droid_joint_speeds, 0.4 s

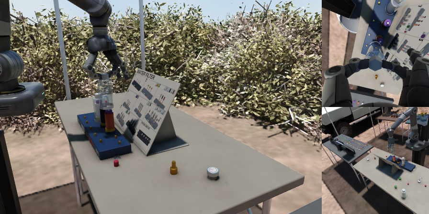R joints 12 0 5 121 -19 69 -59, 455 -48 308, 0 0 -100, 83 55 0, 25, tips 0 -25 157, 30 95 176, 0 23 159, -30 95 176. Torso joints 853. Base. Camera 495 -1127 518, 17 94 -31, 98 -19 -2

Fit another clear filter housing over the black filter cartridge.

[-0.24, -0.10, 0.21, 0.06, 0.00, 0.05, -0.29, 0.93, 0.000, 0.000, 0.000, 0.000, 0.000, 0.000, 0.000, 0.000, 0.000, 0.000, 0.000, 0.000, 0.000, 0.000, 0.000, 0.000]
